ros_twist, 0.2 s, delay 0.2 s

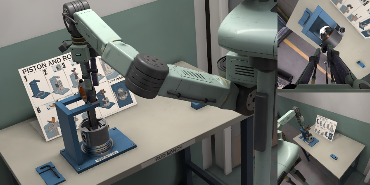R 686 157 1058, 0 0 -100, 26 -97 0, 19. Base. Camera -239 1142 1711, 53 -71 -47, -83 -54 -11

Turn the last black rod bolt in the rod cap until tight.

twist: {linear: {x: 0.001, y: -0.001, z: -0.003}, angular: {x: 0.00, y: 0.00, z: 2.06}}
gripper: {position: 0.019}
cmd_vel: {linear: {x: 0.000, y: 0.000}, angular: {z: 0.00}}
